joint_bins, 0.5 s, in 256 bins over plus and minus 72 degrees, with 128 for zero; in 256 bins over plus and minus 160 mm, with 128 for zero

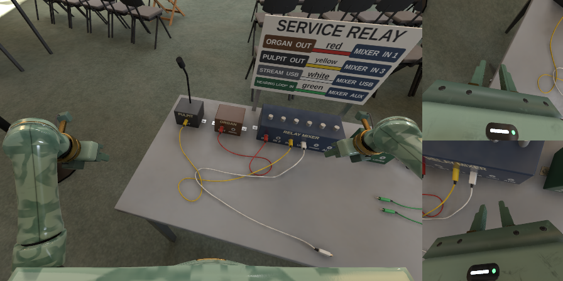R joints 15 57 -17 100 78 -83 32, 465 -427 100, 37 6 -93, 16 -99 0, 28. L joints 9 15 14 123 72 -137 49, 418 352 145, 39 -1 -92, -1 -100 1, 31. Torso joints 409. Base. Head 0 52. Camera 118 0 619, 61 0 -79, 0 -100 0

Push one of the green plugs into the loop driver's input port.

98 143 157 99 184 128 13 64 128 128 128 128 128 128 128 71 128 128 128 128 128 128
